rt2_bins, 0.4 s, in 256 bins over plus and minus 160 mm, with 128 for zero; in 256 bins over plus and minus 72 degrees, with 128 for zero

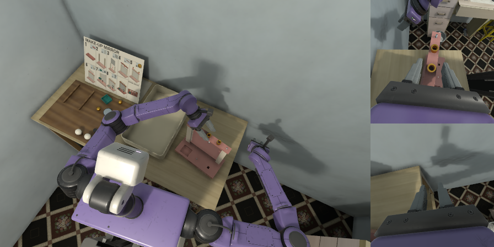R 553 -441 925, 70 -12 -71, -17 -98 -1, 30. L 462 -174 1048, -23 -67 -71, -95 32 0, 49. Base. Camera 45 -143 1935, 44 10 -89, 30 -95 4

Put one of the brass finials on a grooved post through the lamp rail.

0 128 128 128 128 128 128 175 135 181 165 139 130 153 110 128 128 128
